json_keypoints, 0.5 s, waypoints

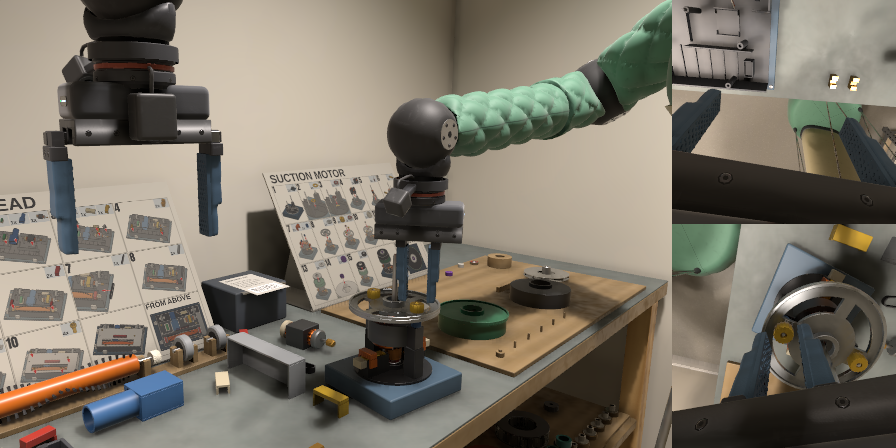R 487 34 975, 0 -1 -100, 78 62 0, 26. L 457 407 1106, 0 0 -100, 0 -100 0, 110. Base. Camera -29 580 1204, 77 -61 -18, -62 -79 1
{"right": {"points": [486.6, 35.5, 1094.6, 468.8, 20.1, 974.7, 504.7, 48.6, 974.5]}, "left": {"points": [456.9, 407.2, 1226.4, 456.7, 342.2, 1106.4, 456.7, 472.2, 1106.4]}, "base": [0.0, 0.0, 0.000]}

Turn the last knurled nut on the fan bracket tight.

{"right": {"points": [487.1, 33.7, 1094.7, 490.8, 10.8, 974.7, 483.6, 56.0, 974.6]}, "left": {"points": [456.7, 407.2, 1226.5, 456.5, 342.1, 1106.6, 456.5, 472.1, 1106.5]}}
